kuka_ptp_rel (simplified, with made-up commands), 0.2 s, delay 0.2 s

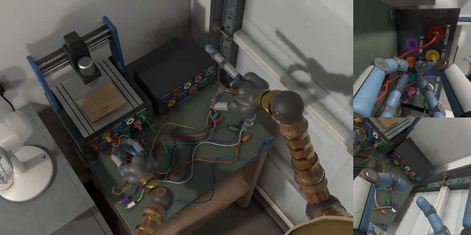R joints 51 25 -38 136 23 -101 94, 684 -355 1205, 78 2 -63, 5 -100 3, 32, tips 0 -26 163, 146 0 158, 0 26 163, -146 0 158. L joints 18 38 -87 72 -41 -57 -39, 863 -35 880, 96 1 -26, 18 72 67, 23, tips 0 21 179, 23 0 179, 0 -21 179, -23 -1 180. Torso joints 450. Base. Camera 157 167 2301, 42 -27 -87, -58 -81 -3

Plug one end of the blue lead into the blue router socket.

R: PTP_REL {A1 0.38, A2 -1.82, A3 -2.07, A4 -0.56, A5 1.07, A6 -3.35, A7 -5.88}
R: GRIP(18.3)
R: SET_thumb({thumb_x 0.0, thumb_y 2.8, thumb_z 0.0})
R: SET_middle({middle_x 0.0, middle_y -2.2, middle_z 0.1})
L: PTP_REL {A1 -0.36, A2 -1.56, A3 4.01, A4 6.46, A5 5.67, A6 -8.21, A7 -2.77}
L: GRIP(35.7)
L: SET_thumb({thumb_x 0.0, thumb_y 8.2, thumb_z 0.1})
L: SET_index({index_x 9.4, index_y 0.1, index_z 0.1})
L: SET_middle({middle_x 0.3, middle_y -9.0, middle_z -0.1})
L: SET_ring({ring_x -8.5, ring_y -0.3, ring_z 0.2})
